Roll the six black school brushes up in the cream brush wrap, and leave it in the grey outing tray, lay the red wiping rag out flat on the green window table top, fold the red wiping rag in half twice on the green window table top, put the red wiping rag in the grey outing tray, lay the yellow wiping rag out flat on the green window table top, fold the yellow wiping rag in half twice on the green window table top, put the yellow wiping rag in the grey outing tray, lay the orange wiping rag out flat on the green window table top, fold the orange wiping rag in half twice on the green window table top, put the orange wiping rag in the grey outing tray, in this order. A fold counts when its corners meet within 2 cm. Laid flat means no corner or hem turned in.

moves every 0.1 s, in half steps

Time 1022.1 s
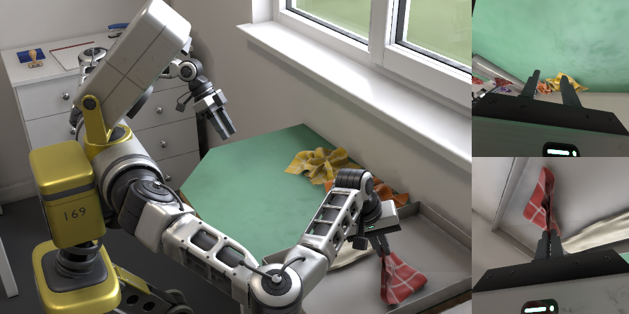C530 R569700490538591516408537512004e508665423 L483689610548582468537515592040e386642640

R478518503498500489500
R478518503498500489500
R480518502496500488500
R482516502498500489500
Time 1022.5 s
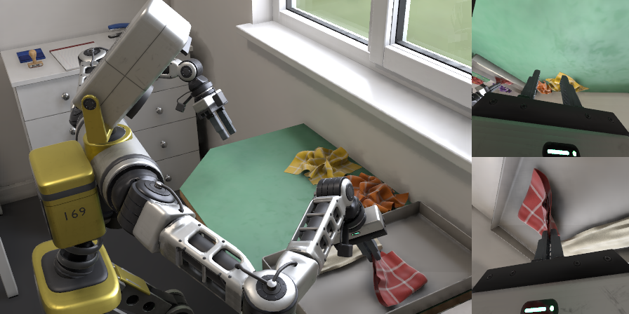C530 R565704490546588513411545511004e506665420 L483689610548582468537515592040e386642640

R482516502498500489500
R482514502498500489500
R482514502498500489500
R484512503497500490500
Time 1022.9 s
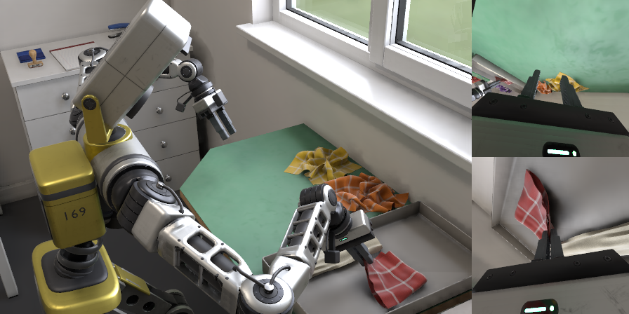C530 R561707491553584512415552510004e504666418 L483689610548582468537515592040e386642640

R484512503497500490500
R484512503497500490500
R486512504498500489500e492518497
R489510501497500490500e490530499
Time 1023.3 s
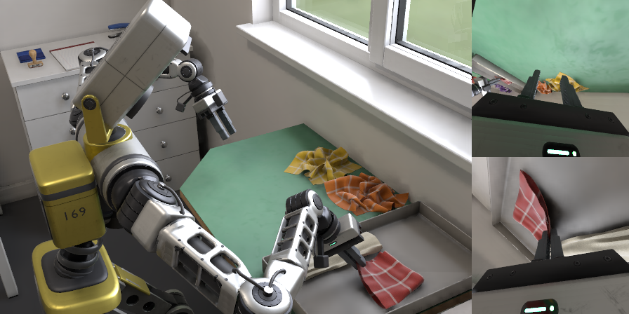C530 R558710492559580510420559509004e503668417 L483689610548582468537515592040e386642640

R494506500e492524499
hold
R500500500
R500500500501500498500
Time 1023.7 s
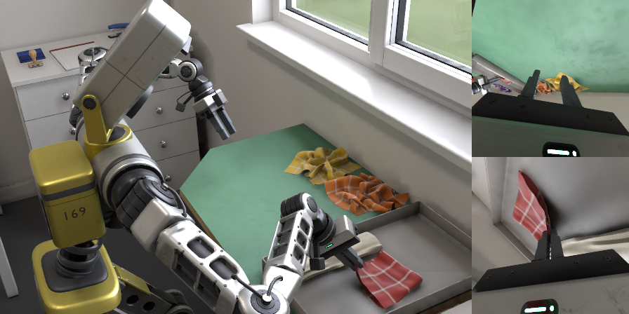C530 R557711492561579510421560509004e502671417 L484689610548582468537515592040e386642640

R500500500
hold
R500500500500500500512
hold
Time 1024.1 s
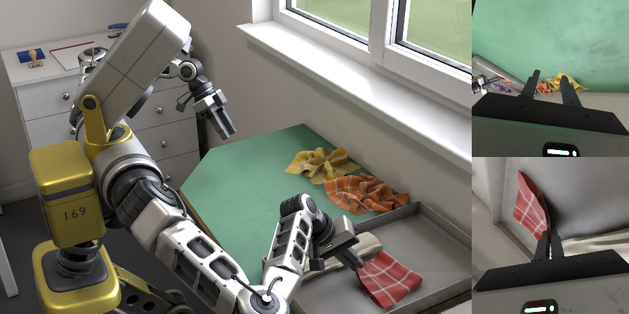C530 R557711492562578510421561509016e502671417 L483689610548582468537515592040e386642640

R500500500
hold
R500500500500500500510
R498498499
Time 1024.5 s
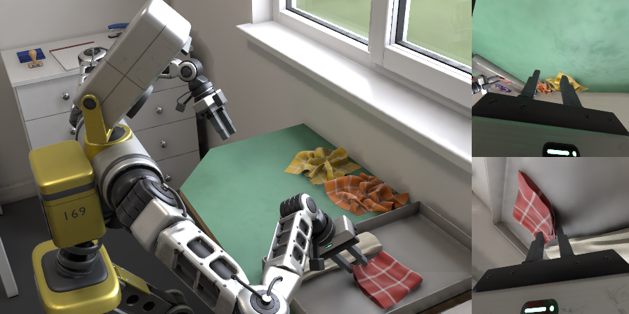C530 R557711492562578510421561509026e502671417 L483689610548582468537515592040e386642640

R496496499
R492492499
R487490500
R485488499e496504499
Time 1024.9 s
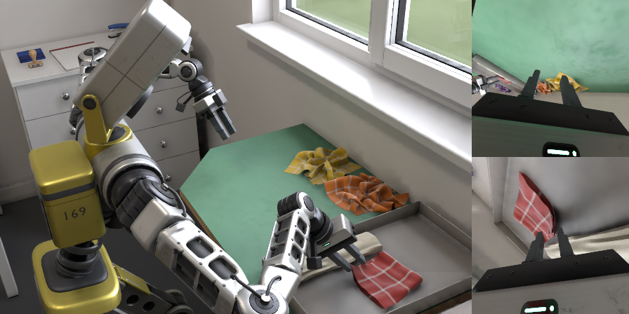C530 R555709491562578510421561509026e501670417 L484689610548582468537515592040e386642640

R484486499500500500504e496508501
R483488501e496508499
R485488501499498502505e498504499
R494488500499494502500
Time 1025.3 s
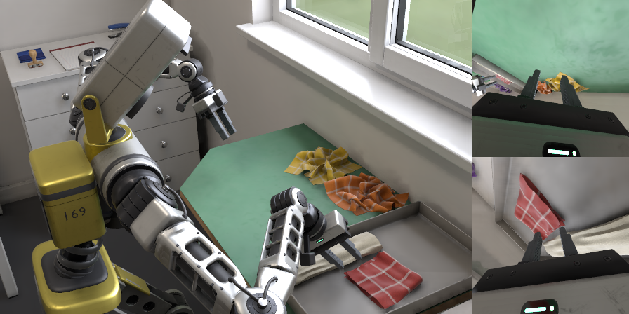C530 R552706491561578510421561509035e500671416 L483689610548582468537515592040e386642640

R503486499501490504505
R507478498501484504500
R510474497502480507505
R510472497502478507500
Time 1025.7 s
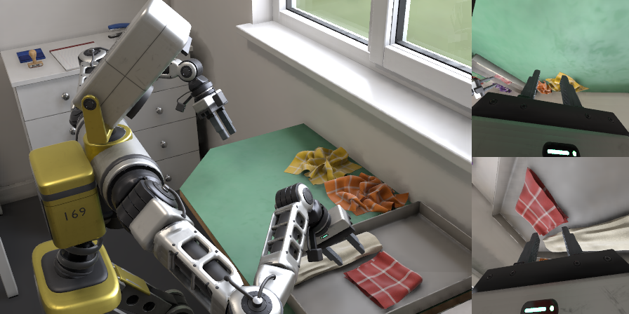C530 R553702491557580517418558500045e499667414 L483689610548582468537515592040e386642640

R510472497502478507505
R507478498500482506500
R507482498501486504500
R504490499
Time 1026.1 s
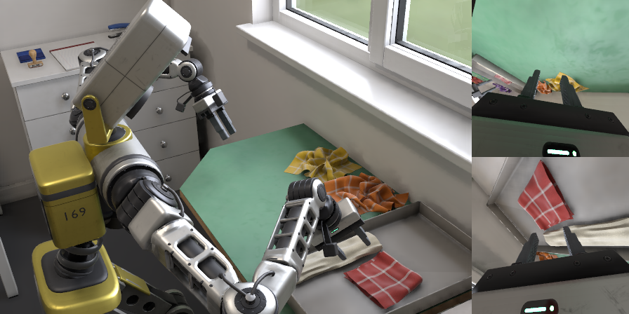C530 R554697491550583525417554489050e498664412 L484689610548582468537515592040e386642640

hold
hold
hold
R502500501494486498500
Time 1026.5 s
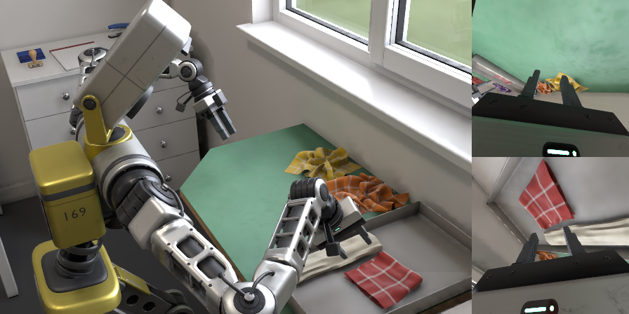C530 R555697490550583526417554488050e498663412 L483689610548582468537515592040e386642640

R504502499489474496500
R508502496485472495500
R510502497485472495503
R509502499485470495500
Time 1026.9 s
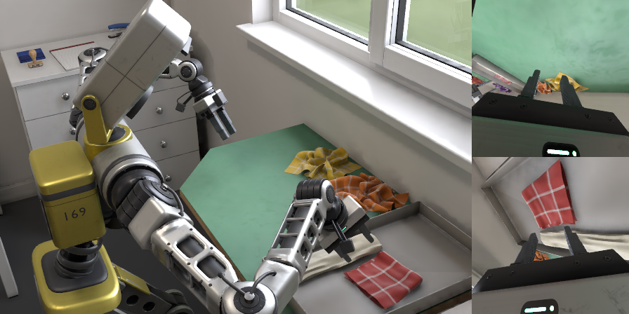C530 R556697490547584527424554464053e498663412 L483689610548582468537515592040e386642640

R511502498487470495500
R511502498487472495500
R511504498485472495500
R511506498485470495500
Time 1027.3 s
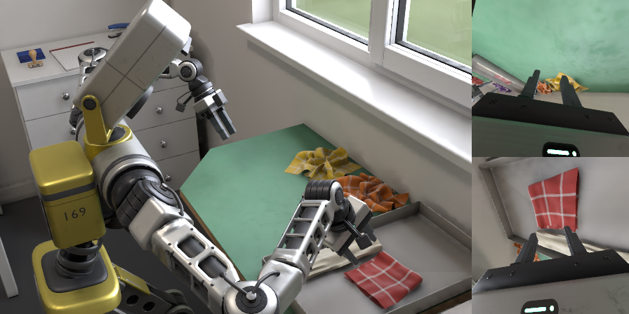C530 R559698490544585528436552443053e499664412 L483689610548582468537515592040e386642640

R513506498487470495500
R513504498487472494500
R513506498487472494500
R513508498485470495500
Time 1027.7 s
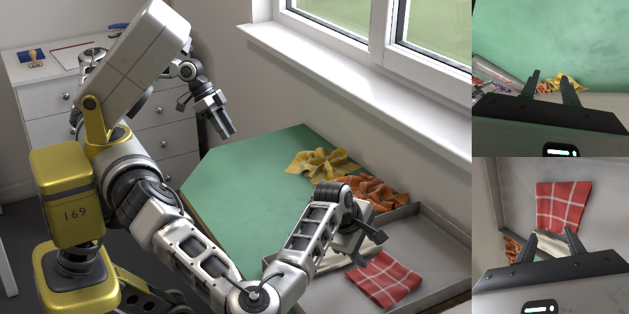C530 R562699489542586529452548426053e500664413 L483689610548582468537515592040e386642640

R515508499485470495503
R515508499487472495500
R513508498487472495500
R513510498486472493500
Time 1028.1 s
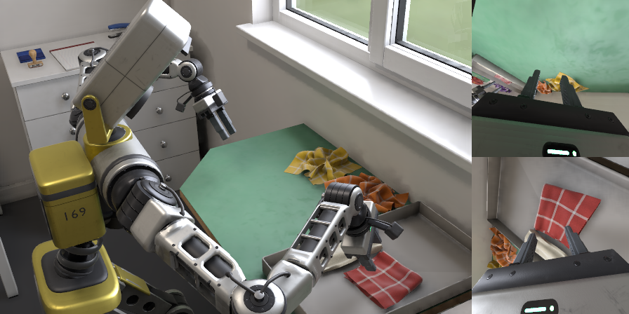C530 R565701489539588528471541413056e502666416 L483689610548582468537515592040e386642640

R513510498486470493500
R513510498487470495500
R513510500487472495500
R513510500485472495500
